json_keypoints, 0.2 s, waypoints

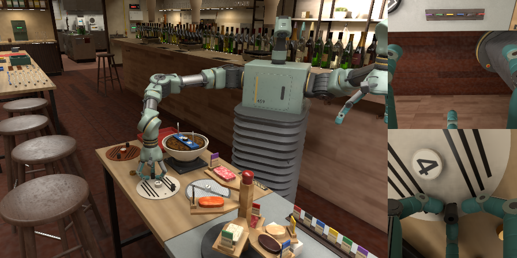R 556 -355 786, 0 0 -100, 6 -100 0, 28, tips 0 -22 133, 19 11 132, -19 11 133. L 527 364 1141, 0 0 -100, 0 -100 0, 142, tips 0 82 147, 71 -41 147, -71 -41 147. Base. Camera 1375 259 1411, -82 -43 -37, -46 89 0
{"right": {"points": [556.3, -355.4, 906.2, 554.9, -331.0, 786.2, 557.6, -379.4, 786.1], "thumb": [0.0, -22.4, 132.7], "index": [19.2, 11.1, 132.5], "middle": [-19.4, 10.8, 132.7]}, "left": {"points": [526.8, 363.7, 1260.9, 526.7, 282.5, 1141.0, 526.6, 444.6, 1140.8], "thumb": [0.0, 82.0, 146.6], "index": [71.1, -41.0, 146.5], "middle": [-71.1, -41.0, 146.5]}, "base": [0.0, 0.0, 0.000]}

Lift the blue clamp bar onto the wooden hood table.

{"right": {"points": [556.2, -355.1, 922.6, 554.4, -322.6, 802.7, 558.0, -387.1, 802.6], "thumb": [0.0, -32.4, 134.7], "index": [29.7, 17.1, 136.4], "middle": [-29.9, 16.8, 136.7]}}
